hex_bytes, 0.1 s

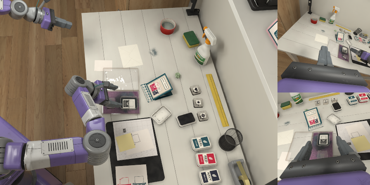R -14 1166 609, 74 65 17, 22 1 -98, 81. L -245 1026 896, 85 50 13, 24 -15 -96, 0. Camera 1297, 7 88 48, 100 -8 0

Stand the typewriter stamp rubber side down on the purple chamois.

8038017EB7FA7F97F0228800800800800800800FFE
